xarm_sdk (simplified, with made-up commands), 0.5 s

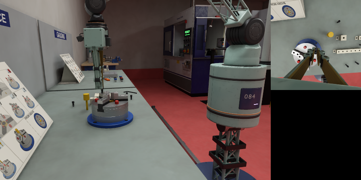R 134 -793 152, 0 0 -100, -98 21 0, 10. Camera 977 -755 307, -96 15 -22, 15 99 -1
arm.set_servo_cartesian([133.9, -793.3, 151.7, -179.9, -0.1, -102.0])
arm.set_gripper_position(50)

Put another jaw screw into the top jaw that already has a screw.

arm.set_servo_cartesian([133.8, -793.8, 137.7, -179.9, -0.1, -102.0])
arm.set_gripper_position(0)
